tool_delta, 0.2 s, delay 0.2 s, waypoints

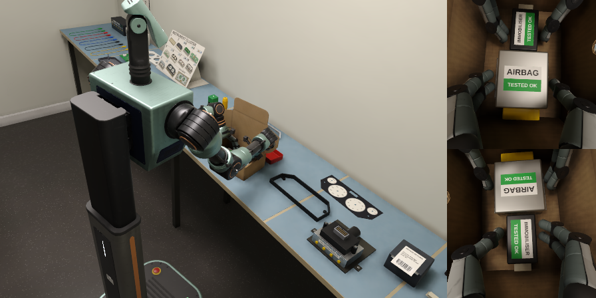R 161 1076 1407, -37 86 34, 67 0 74, 57, tips 0 -38 145, 12 36 146, -12 37 147. L 93 1072 1468, 35 88 -31, -67 0 -75, 92, tips 0 55 146, 12 -53 147, -12 -53 147. Base. Camera 1924, 4 58 81, 100 -6 0

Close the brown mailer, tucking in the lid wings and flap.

R506500489500500500501i500500500m500500500 L507500489500500500501t500500500i500500500m500499500 B500500500
